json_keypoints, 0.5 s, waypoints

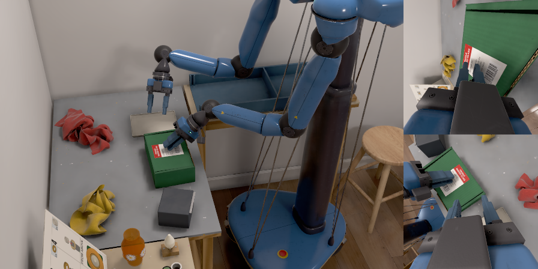R 534 -210 177, 31 54 -79, 87 -50 0, 50. L 529 -76 103, 76 -6 -64, -64 6 -77, 14. Base. Camera 899 1428 1446, -25 -73 -64, -95 32 0
{"right": {"points": [496.8, -273.8, 271.1, 503.4, -192.1, 176.7, 564.2, -227.0, 176.8]}, "left": {"points": [437.0, -68.9, 180.5, 517.8, -75.2, 90.3, 539.7, -77.1, 116.6]}, "base": [0.0, 0.0, 0.000]}

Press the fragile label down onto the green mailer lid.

{"right": {"points": [497.2, -274.0, 271.1, 503.6, -192.3, 176.8, 564.4, -227.1, 176.8]}, "left": {"points": [393.9, -39.6, 248.7, 459.8, -45.5, 141.1, 510.8, -49.7, 201.7]}}
